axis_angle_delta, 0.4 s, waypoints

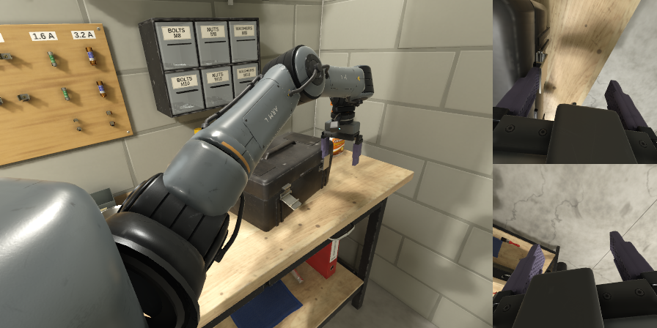R 428 -345 423, 0 0 -100, 0 -100 0, 94. L 295 840 156, 4 -2 -100, 86 -52 5, 94. Base. Camera 181 57 516, -23 87 -44, 97 23 -6

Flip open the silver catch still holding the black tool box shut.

right position: 0.0 0.0 0.0
left position: 0.2 -0.1 0.8; rotation: -0.50 -0.86 0.01 11.1
base: 0.0 0.0 0.0
